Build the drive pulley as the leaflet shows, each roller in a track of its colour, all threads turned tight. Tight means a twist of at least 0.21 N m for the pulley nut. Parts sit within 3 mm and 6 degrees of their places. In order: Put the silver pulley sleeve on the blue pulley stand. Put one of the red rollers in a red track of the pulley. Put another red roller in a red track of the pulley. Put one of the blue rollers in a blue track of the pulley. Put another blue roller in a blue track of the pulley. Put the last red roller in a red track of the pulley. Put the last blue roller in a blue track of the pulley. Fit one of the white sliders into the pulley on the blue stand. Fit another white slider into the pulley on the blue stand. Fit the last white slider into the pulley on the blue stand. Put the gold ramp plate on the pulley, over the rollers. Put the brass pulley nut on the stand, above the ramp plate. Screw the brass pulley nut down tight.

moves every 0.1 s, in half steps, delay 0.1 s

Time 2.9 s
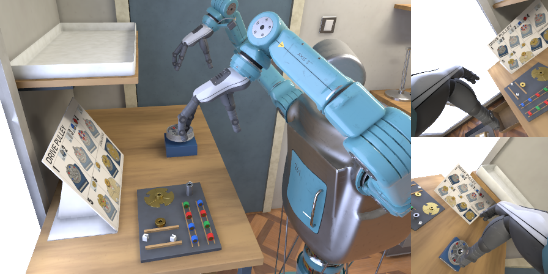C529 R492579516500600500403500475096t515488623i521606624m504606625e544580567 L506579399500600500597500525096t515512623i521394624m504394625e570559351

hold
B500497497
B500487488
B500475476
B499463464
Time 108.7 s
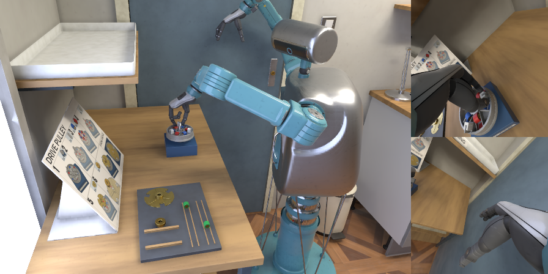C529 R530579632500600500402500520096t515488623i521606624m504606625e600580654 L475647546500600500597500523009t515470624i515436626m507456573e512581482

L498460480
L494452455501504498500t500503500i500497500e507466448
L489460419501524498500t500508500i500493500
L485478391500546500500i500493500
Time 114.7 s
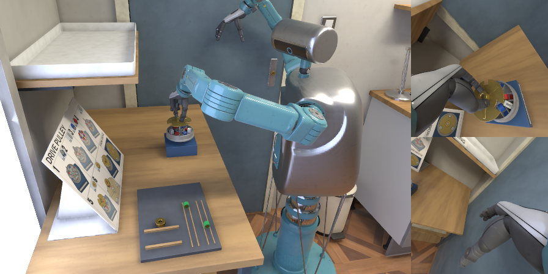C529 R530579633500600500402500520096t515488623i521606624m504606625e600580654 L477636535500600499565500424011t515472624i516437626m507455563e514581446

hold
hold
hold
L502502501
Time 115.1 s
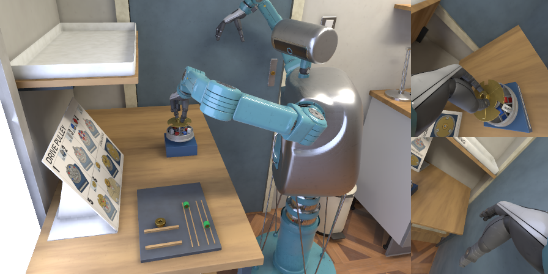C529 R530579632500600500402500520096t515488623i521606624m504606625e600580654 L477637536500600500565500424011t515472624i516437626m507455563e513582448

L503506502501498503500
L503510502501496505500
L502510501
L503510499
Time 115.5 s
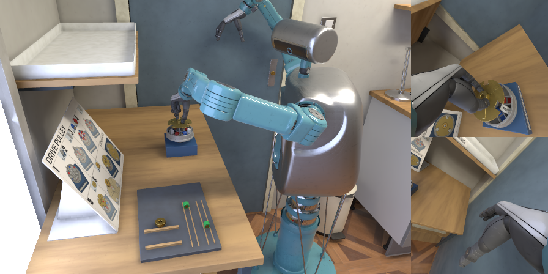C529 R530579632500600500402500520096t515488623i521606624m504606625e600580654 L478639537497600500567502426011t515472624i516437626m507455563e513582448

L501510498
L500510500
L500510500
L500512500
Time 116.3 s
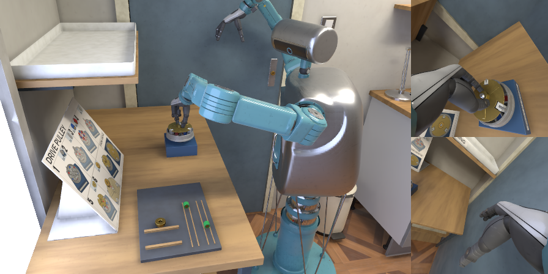C529 R530579632500600500402500520096t515488623i521606624m504606625e600580654 L478644537497600500567502426011t515472624i516437626m507455563e512584448

L500508500t502488497
L500506500t502490498i501509497
L500504500t500496499i500504499
Lt499500500i500499500
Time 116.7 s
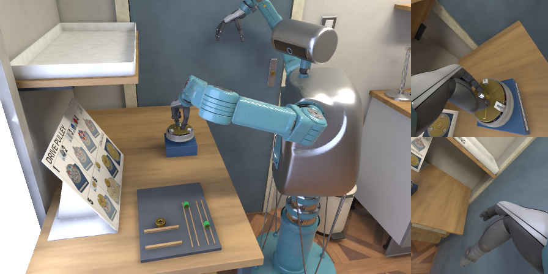C529 R530579632500600500402500520096t515488623i521606624m504606625e600580654 L478645537497600500567502426011t516472624i516436626m507455563e512585448

Lt499501500i500499500
Lt500502500i500498500
Lt500503500i500498500
Lt500505500i500494500m500500501
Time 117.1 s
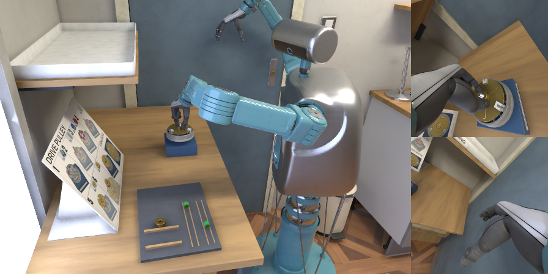C529 R530579632500600500402500520096t515488623i521606624m504606625e600580654 L478645537497600500567502426014t515474624i515434626m507455563e512585448

Lm500501505
Lt500501500i500497500m499501506
Lm499500506
Lm499500506
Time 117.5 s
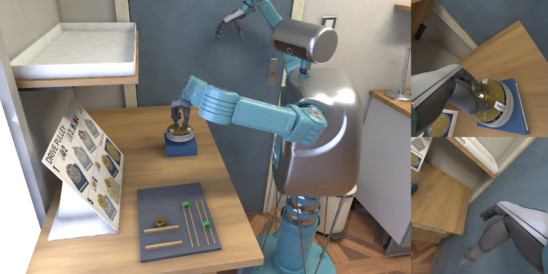C529 R530579632500600500402500520096t515488623i521606624m504606625e600580654 L478645537497600500567502426020t515477624i515429626m506456568e512585448

Lm500501505
hold
Lm500500502
hold
L500498500
L500490500
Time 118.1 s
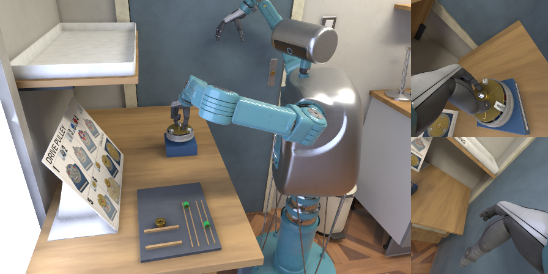C529 R530579632500600500402500520096t515488623i521606624m504606625e600580654 L478645537497600500567502426019t515477624i515429626m506457574e512585448

L500478500
L500466500i500501499e509476501
L500462500e509476501
L502474501e503490502
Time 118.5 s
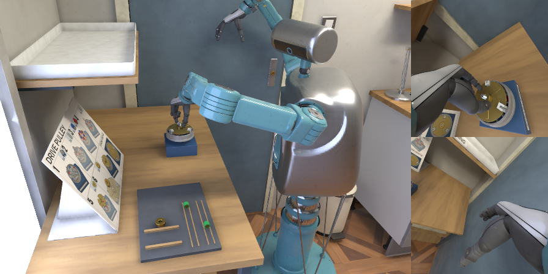C529 R530579632500600500402500520096t515488623i521606624m504606625e600580654 L478641537497600500567502426019t515477624i515429626m506456574e513582448

Le502496501
hold
L500500500
L500498500499500502500
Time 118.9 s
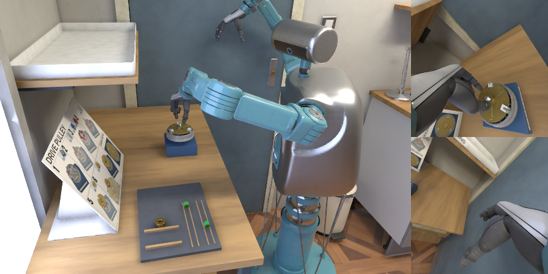C529 R530579632500600500402500520096t515488623i521606624m504606625e600580654 L478638537498600500567502426019t515477624i516430625m506456574e513581448

Lt500503500i500495501m500500503
Lt500513502i501487502m499499518
Lt500525501i504475501m498480540
Lt501527499i505474499m498447546
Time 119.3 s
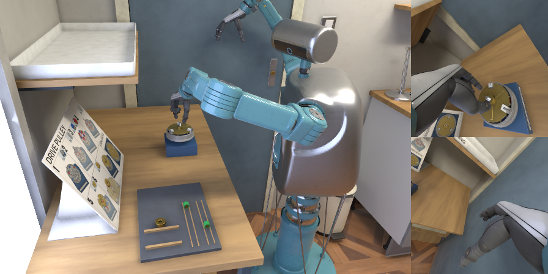C529 R530579632500600500402500520096t515488623i521606624m504606625e600580654 L478638537497600500567502426025t515480625i516425626m506457579e513580448

Lt500524497i504481498m500446532
Li505488497m502458511
Lm502479500
Li503496499
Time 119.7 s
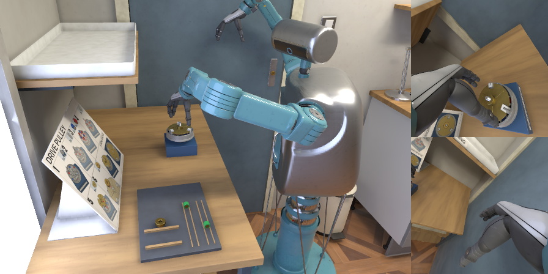C529 R530579632500600500402500520096t515488623i521606624m504606625e600580654 L478638537497600500567502426090t515508624i520399625m504408626e513580448

Lt500495501i501501501m501501500
L499498486t500489501i500512501m500510500
L499496467t500485501i500516501m500513500
L496498440500498500500t500487500i500512500m500512500
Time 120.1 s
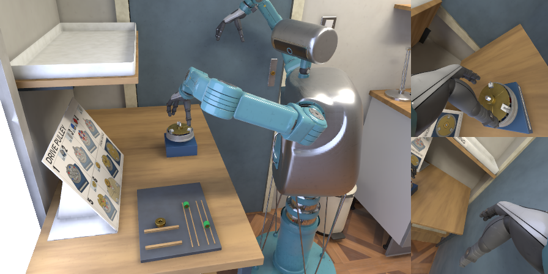C529 R530579632500600500402500520096t515488623i521606624m504606625e600580654 L478638536497600500567502426094t515507624i524398625m506399625e514580447

L497504415500496500500t500488500i500510500m500512500
L495510397501492498500t500487500i500512500m500512500
L494514388501484498500t500486500i500512500m500512500e543520412
L495516383498478499500t500489500i500511500m500512500e550518416
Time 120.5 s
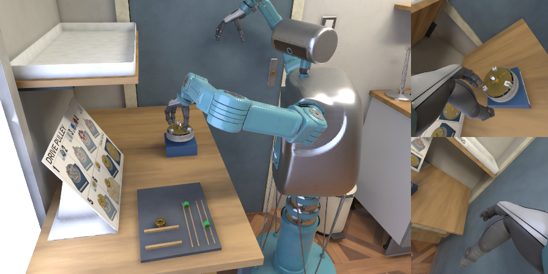C529 R530579632500600500402500520096t515488623i521606624m504606625e600580654 L477638519497600500569503428061t515491624i524415626m506414625e519584432

L495516383498474499500t500498500i500501500m500501500e554522420
L495518383499470497500t500503500i500501500m500501500
L493520382499468497500t500498500i500503500m500503500
L492520384498468499500i500504500m500504500
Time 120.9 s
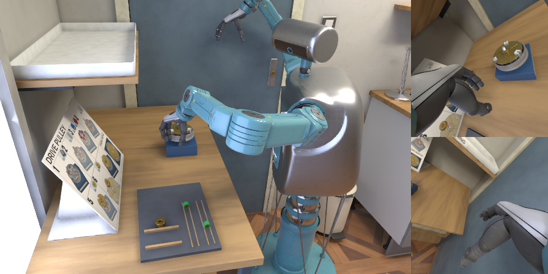C529 R530579632500600500402500520096t515488623i521606624m504606625e600580654 L476642493498600500582502442046t515483624i524422625m506422625e530589414

L494520385500468500500t500499500i500501500m500501500
L495520386501468498500t500499500i500501500m500501500
L495522383499468497500t500495499i500503499m500503499
L494522385498470499500t500499500i500501500m500501500
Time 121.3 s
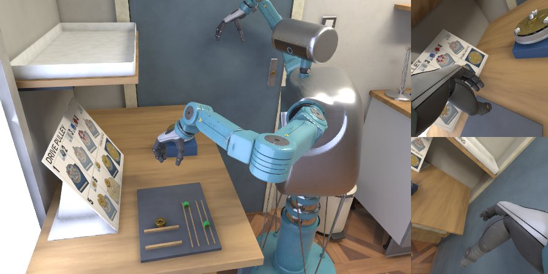C529 R530579632500600500402500520096t515488623i521606624m504606625e600580654 L474646468498600500593502463041t515481624i524425625m506425625e543599402

L494524385498472499500
L494524385500474500500
L494526385500478500500
L494526392500484500500
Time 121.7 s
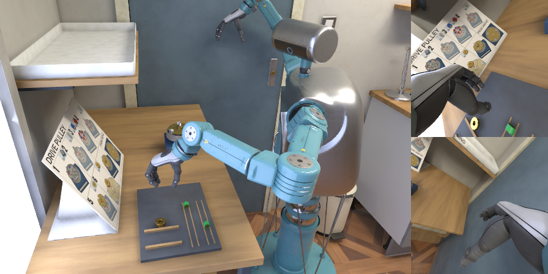C529 R530579632500600500402500520096t515488623i521606624m504606625e600580654 L473651443499600500599501484039t515480624i524426625m506426625e556607395

L494526404e536524491
L497524426e525520496
L496520451e515512497
L498512476e507504500
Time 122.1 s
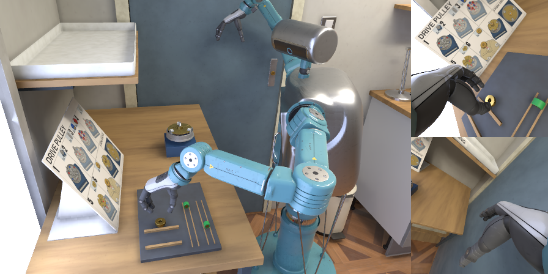C529 R530579632500600500402500520096t515488623i521606624m504606625e599580654 L472657423500600500600501491039t515480624i524426625m506426625e564612393

L499506490e502504501
L499502497498498499500
L500500500
hold
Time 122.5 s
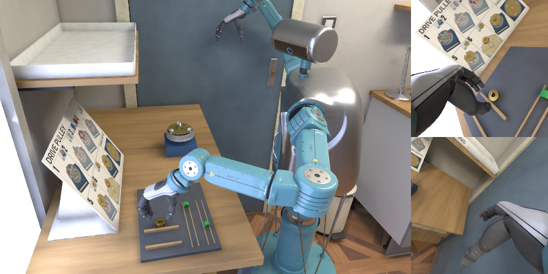C529 R530579632500600500402500520096t515488623i521606624m504606625e600580654 L472659419500600500600500491039t515480624i524426625m506426625e565613393

hold
L499510509
L500520516
L500526516
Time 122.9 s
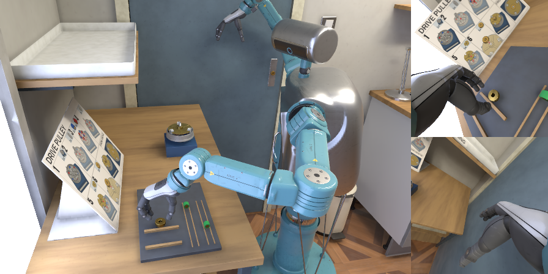C529 R530579632500600500402500520096t515488623i521606624m504606625e600580654 L472659420500600500600500492039t515480624i524426625m506426625e564613393

L500530512502500501500
L500530507
L502526504t500497500i500503500m500503500
L501516503t500495500i500505500m500505500
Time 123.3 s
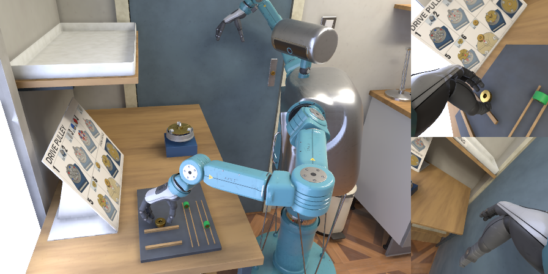C529 R530579632500600500402500520096t515488623i521606624m504606625e600580654 L472665423499600500600501492039t515480624i524426625m506426625e564612393

Li500505500
Lt500495500i500505500m500505500
Lt500496500i500505500m500505500
Lt500496500i500505500m500505500
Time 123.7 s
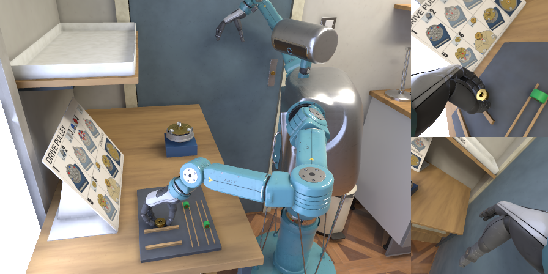C529 R530579632500600500402500520096t515488623i521606624m504606625e600580654 L472667423499600500600501492030t515476624i524431625m506431625e564612393

Lt500500499i500503500m501500500
Lt500495499i500502499m500501499
Lt501490498i499503499m500503499
Lt501487497i499504498m499505498
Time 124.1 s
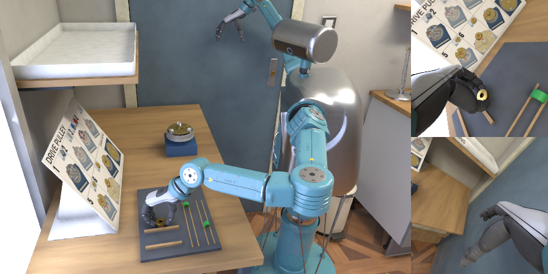C529 R530579632500600500402500520096t515488623i521606624m504606625e600580654 L472667423499600500600501492025t515475624i524435626m507433625e564613393

L500498500t501492498i499503499m500504499
L500488500
L501476503
L501462522i500504499
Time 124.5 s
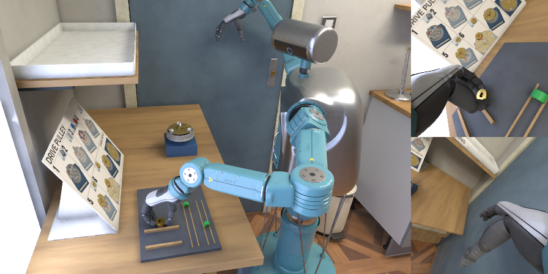C529 R530579632500600500402500520096t515488623i521606624m504606625e600580654 L472667423499600500600501492023t515472624i524434625m506433625e564612393

L501452549
L503448581501490498500
L505450605501476498500
L505456617498462499500t501491498m500505498
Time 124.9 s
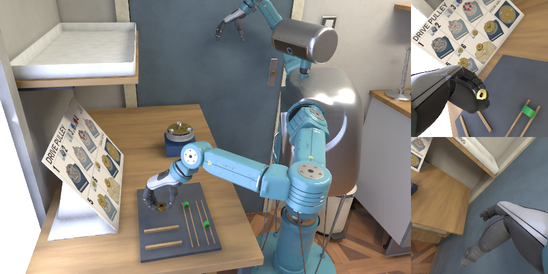C529 R530579632500600500402500520096t515488623i521606624m504606625e600580654 L472657433500600501600500494023t515472624i524435625m507433625e560610394

L506462620498450499500t501490498i499505499e401434550
L506464620500440500500e384424575
L505466621502434501500t501489498i499506499m499506498e380418601
L506470624503430499500e383424628
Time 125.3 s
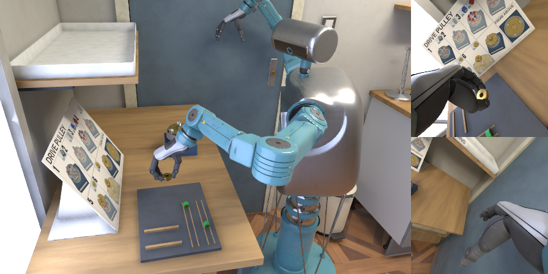C529 R530578632500600500402500520096t515488623i521606624m504606625e600580654 L474649455500600500597500523023t515472624i524435625m507434625e540597405

L506470624500428500500t501489497e394438649
L506472624500428500500e415444664
L507474625500430500500e444438674
L507476625500432500500e470442677
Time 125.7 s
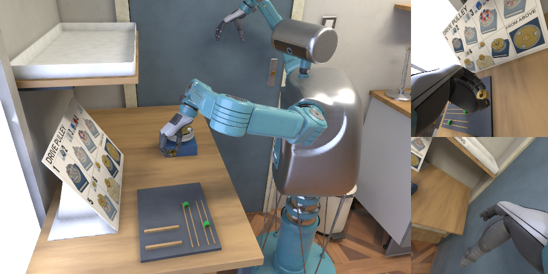C529 R530579632500600500402500520096t515488623i521606624m504606625e600580654 L475642484500600500568500573023t515472624i524435625m506434625e517583435

L506476627500436500500e490460671
L506480627502444501500e497492663
L505482626502454501500e505516649
L505488617502470501500e505538629
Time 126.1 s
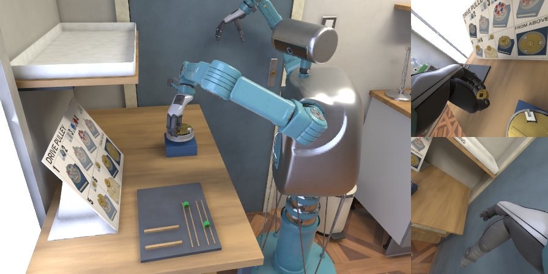C529 R530579632500600500402500520096t515488623i521606624m504606625e600580654 L477637511500600500527500596022t516472624i524435625m506434625e513575472

L505492605502484501500e513542612
L504502576
L501508549
L500506523
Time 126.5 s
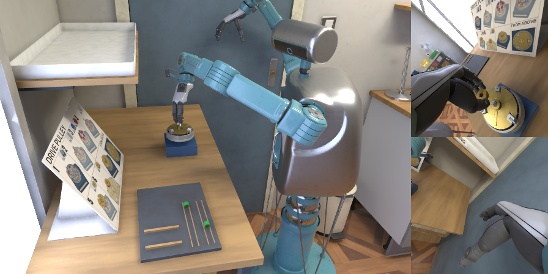C529 R530579632500600500402500520096t515488623i521606624m504606625e600580654 L478636532500600500512500599022t516472624i524435625m506434625e516582496

L500504507
hold
L498500499500500500500
hold
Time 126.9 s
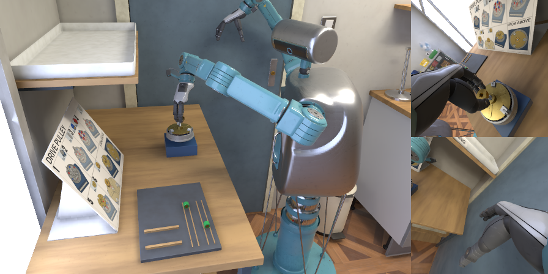C529 R530579632500600500402500520096t515488623i521606624m504606625e600580654 L478637536500600501512499599022t516472624i524435625m506434625e517584499

hold
hold
L497504501
L496508500498500499500
L496510500
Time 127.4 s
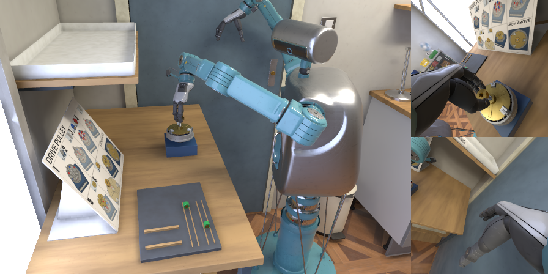C529 R530579632500600500402500520096t515488623i521606624m504606625e600580654 L478637536500600501512499599022t516472624i524435625m506434625e517584499

L498510499
L498510499t500493499i499504499m501504499
L498510499
L500508500
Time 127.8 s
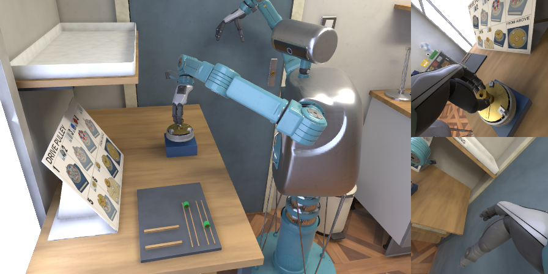C529 R530579632500600500402500520096t515488623i521606624m504606625e600580654 L477639536500600500512500599023t515472624i524435625m506434625e517586500

L500508500t500492498
L500506500
L500504500
L500502500
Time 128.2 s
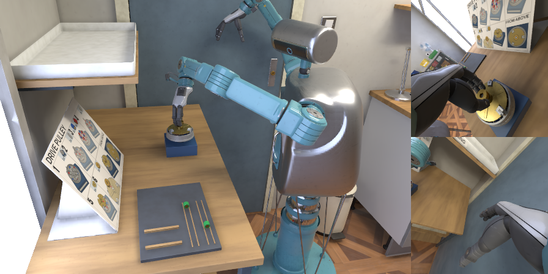C529 R530579632500600500402500520096t515488623i521606624m504606625e600580654 L477641536500600500512500599023t515473625i524435625m507434625e516587500

hold
hold
L500504500500542500500e480508463
L500502500500584500500
L500500500503602499500t501491498
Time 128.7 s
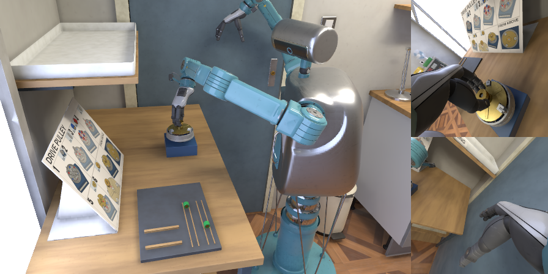C529 R530579633500600500402500520096t515488623i521606624m504606625e600580654 L477641536500600499532501595023t515473624i524435625m507434625e515587497

L502502501500604500500t501489497m499505498
L502502501500604500500t501488497i499505499e489476412
L503502499501604498500t500488497
L501500498501602498500
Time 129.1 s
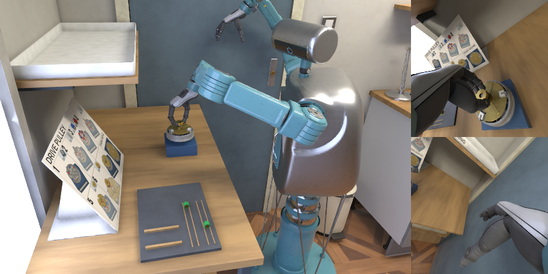C529 R530579632500600500402500520096t515488623i521606624m504606625e600580654 L477641537500600500584500555022t516473624i524436625m506434625e511582479

L501502498500602500500
L501502498500604500500
L501502498501604498500
L501502498501602498500e505528421
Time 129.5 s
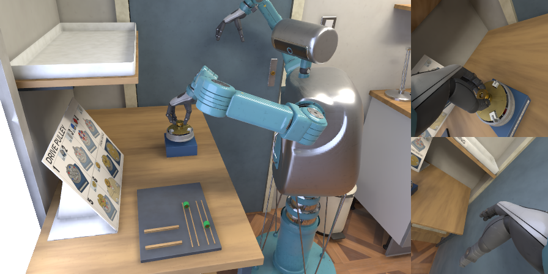C529 R530579632500600500402500520096t515488623i521606624m504606625e600580654 L478641537500600500596500473022t516472624i524435626m506434625e510584459

L502500497500602500500
L499500497500598500500
L499502497501592498500t498490497i499506498
L498500499501592498500
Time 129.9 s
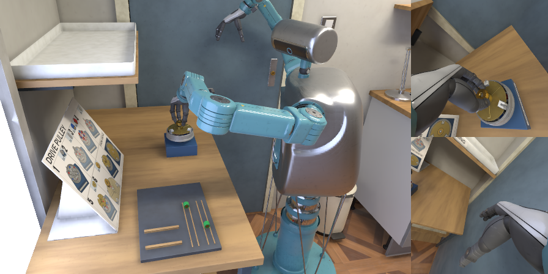C529 R530579632500600500402500520096t515488623i521606624m504606625e600580654 L478642536500600499553499415022t516472624i524435626m506434625e510591446

L498500499501592498500e485560521
L497500498501596498500t499495499i500503499m500503499
L497500498501600498500t500499500i500500501m500499500
L498500499503584499500t500501500i500499500
